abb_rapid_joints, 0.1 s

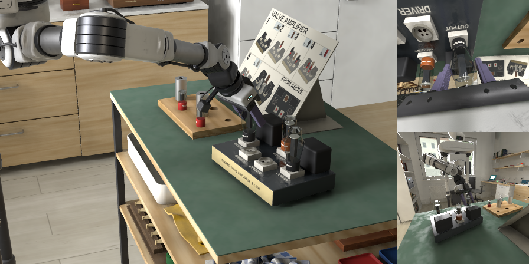R joints 70 106 -106 116 -100 37 -150, 782 -68 123, 53 23 -82, -40 92 0, 54. Torso joints 640. Base. Camera 262 -1538 773, 23 89 -41, 97 -25 0
MoveAbsJ [70.4,106.0,-106.1,115.8,-99.7,36.5,-150.4], vmax, fine, tool0;
g_MoveTo 53.6;
Set_torso [640.0];
Set_base [0.0,0.0,0.0];

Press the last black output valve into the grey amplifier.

MoveAbsJ [70.4,106.0,-106.1,115.8,-99.8,36.5,-150.3], vmax, fine, tool0;
g_MoveTo 61.3;
Set_base [-0.1,-0.1,0.0];
